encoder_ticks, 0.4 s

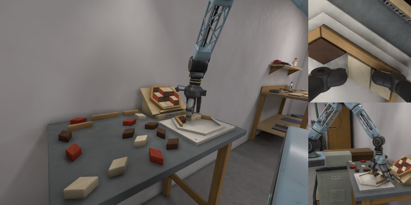R joints 27 34 -9 111 10 35 25, 567 -347 45, 1 0 -100, 37 -93 0, 36, tips 0 -31 158, 30 110 168, 0 29 160, -30 111 168. Torso joints 506. Base. Camera 183 343 295, 68 -69 -24, -70 -71 7
2359,2437,1944,3316,2163,2443,2330,36,0,-31,158,30,110,168,0,29,160,-30,111,168,506,0,0,2048

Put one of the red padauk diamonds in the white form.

2343,2407,1946,3332,2151,2456,2325,40,0,-33,158,30,123,158,0,30,160,-30,123,158,506,0,0,2048
